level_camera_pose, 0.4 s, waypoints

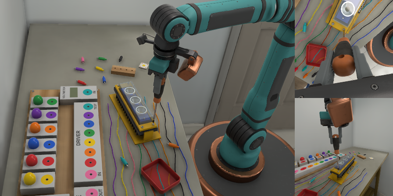R 112 739 913, 0 100 0, 42 0 91, 30. Camera 971, 7 65 75, 99 -10 0
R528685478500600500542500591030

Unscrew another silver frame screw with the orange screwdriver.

R528685478500600500599500510021
